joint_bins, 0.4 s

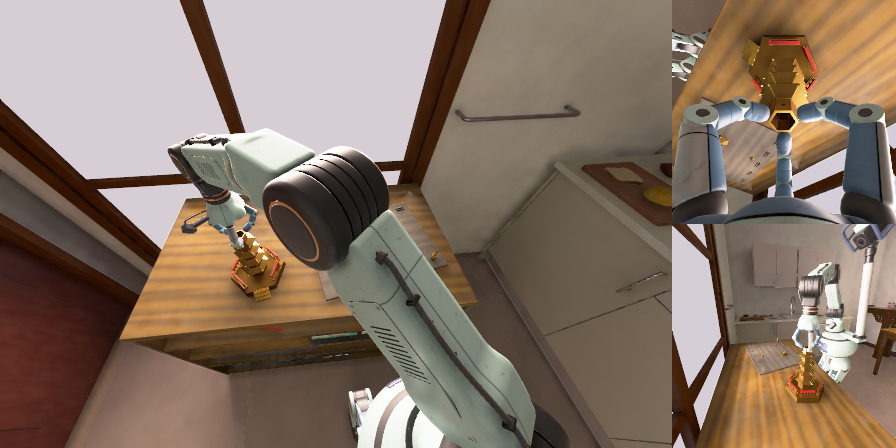R joints -44 43 64 -4 70 31, 454 430 211, 0 0 -100, 97 23 0, 33, tips 0 -26 132, 22 12 131, -20 12 132. Torso joints 307. Base. Head -6 50. Camera 47 202 715, 64 -7 -77, -11 -99 0

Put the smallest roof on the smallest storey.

136 110 151 128 122 118 65 128 128 129 128 129 129 127 128 128 128 128 128 128 128 128
